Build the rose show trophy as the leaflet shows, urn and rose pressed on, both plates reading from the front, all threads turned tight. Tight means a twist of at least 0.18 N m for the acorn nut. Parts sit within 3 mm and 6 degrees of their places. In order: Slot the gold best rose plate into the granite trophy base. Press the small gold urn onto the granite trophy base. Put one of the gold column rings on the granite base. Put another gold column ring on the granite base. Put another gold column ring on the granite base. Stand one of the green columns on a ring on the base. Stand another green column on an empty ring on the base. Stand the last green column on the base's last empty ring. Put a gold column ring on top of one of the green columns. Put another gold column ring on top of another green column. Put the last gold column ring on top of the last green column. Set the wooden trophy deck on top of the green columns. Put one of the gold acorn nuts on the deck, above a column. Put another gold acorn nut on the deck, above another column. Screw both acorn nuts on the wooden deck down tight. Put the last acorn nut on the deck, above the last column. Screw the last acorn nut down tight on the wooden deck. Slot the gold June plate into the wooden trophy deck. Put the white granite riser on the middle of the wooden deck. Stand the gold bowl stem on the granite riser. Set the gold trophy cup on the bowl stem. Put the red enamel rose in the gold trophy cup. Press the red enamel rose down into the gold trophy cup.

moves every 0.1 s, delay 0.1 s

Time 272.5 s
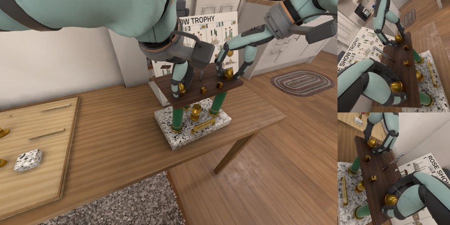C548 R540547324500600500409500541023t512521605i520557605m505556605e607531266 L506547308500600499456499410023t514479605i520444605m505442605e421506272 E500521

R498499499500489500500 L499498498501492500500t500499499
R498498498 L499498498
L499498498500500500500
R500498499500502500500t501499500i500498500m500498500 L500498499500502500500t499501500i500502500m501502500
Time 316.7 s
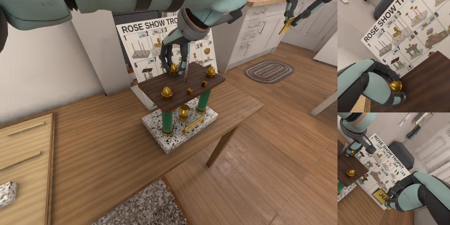C548 R564517328490598514441482579000t512534605i520545605m505545605e614519253 L503546330500600500570500429022t513478604i520443605m506443605e456503272 E500521

L499499498500548499500t502478492i498509497m499508496
L499498498500549500500t504469486i498514495m499513494
L499498499500549499500t503473488m499512495
L500498499500549499500t503474489i498515495m500513495
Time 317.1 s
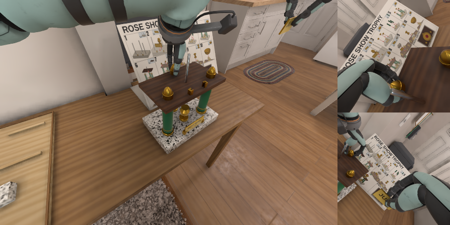C548 R564517328490598514441483579000t512534605i520545605m505545605e614519253 L504546330499600500507500400017t513474604i520444605m505445604e436510277 E500521

L500498499499549499500t503475490i498514496m500512496
L500498499499549500500t503478491i498512496m500510496
L500498499500549500500t502480493i498510497m500508496
L500498499500549499500t502484495i498508498m500507497
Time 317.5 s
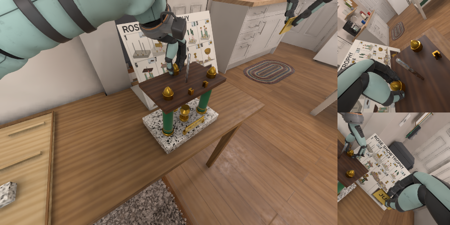C548 R564517328490598514441483579000t512534605i520545605m505545605e615519253 L504546330499600500437499423017t513475604i520445605m505445605e425524281 E500521

L500498499499549500500t501486496i499507498m500505498
L500498498499549500500t501487496
L501498498500549500500t501488496i499507498m500504498
L501498498500546500500t500489497m500504499
